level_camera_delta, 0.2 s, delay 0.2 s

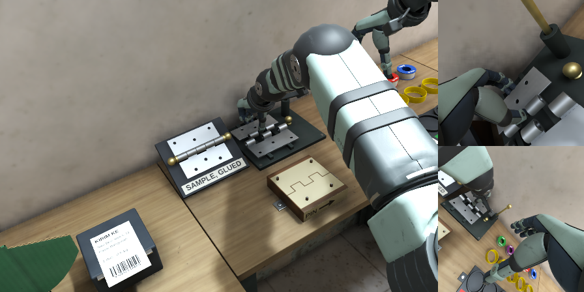R 240 389 666, 0 100 0, -50 0 87, 81, tips 13 -10 103, 18 89 104, 3 90 105, -11 90 102. L 27 619 798, -1 100 1, 50 1 -87, 38, tips 13 -15 104, 20 -65 105, 6 -65 105, -8 -34 49. Base. Camera 646, -7 65 76, 99 10 0

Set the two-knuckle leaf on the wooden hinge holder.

R500500500500500500500 L500481500500500500485t501483496i499509499m500509498r500499498 B500500500
